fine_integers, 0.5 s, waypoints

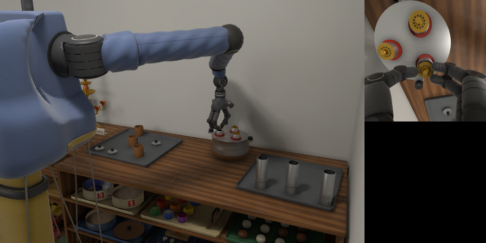R 893 -407 158, 1 -1 -100, -96 29 -1, 26, tips 0 -26 159, 15 22 160, -15 22 160. Base. Camera -838 -1066 823, 84 43 -32, 46 -89 -1
89346,-40662,15759,-18698,25212,-162,2574,0,-2641,15876,1517,2209,16000,-1517,2158,15987,0,0,0

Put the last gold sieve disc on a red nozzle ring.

89429,-40732,15066,-18700,25211,-157,1090,0,-2361,15749,1517,1976,15914,-1517,1931,15959,41,40,2
